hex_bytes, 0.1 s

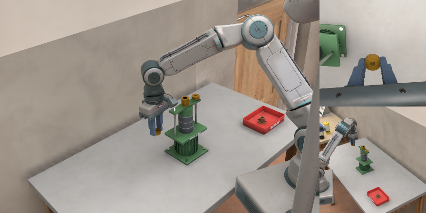R -54 734 1071, 0 100 0, -62 -1 -78, 27. Camera 1719, -3 51 86, 100 6 0

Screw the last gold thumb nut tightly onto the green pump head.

7F773472F800800800FFF
